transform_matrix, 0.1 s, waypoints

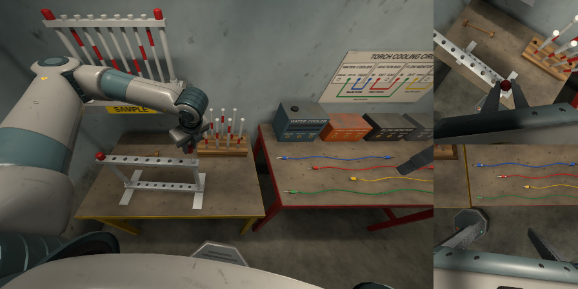R 411 -538 481, 0 0 -100, 0 -100 0, 128. L 483 178 365, 20 23 -95, 78 -63 1, 29. Base. Camera 131 9 828, 64 10 -76, 15 -99 0
right matrix: 1.000 0.000 -0.002 0.411 0.000 -1.000 0.001 -0.538 -0.002 -0.001 -1.000 0.481; gripper: 0.128
left matrix: 0.600 0.775 0.196 0.483 0.741 -0.631 0.229 0.178 0.301 0.007 -0.953 0.365; gripper: 0.029
base: 0.000 0.000 0.000

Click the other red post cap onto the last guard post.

right matrix: 1.000 0.000 0.000 0.411 0.000 -1.000 0.000 -0.537 0.000 0.000 -1.000 0.481
left matrix: 0.605 0.774 0.189 0.461 0.739 -0.634 0.229 0.161 0.297 0.001 -0.955 0.348; gripper: 0.000
base: 0.000 -0.001 -0.001
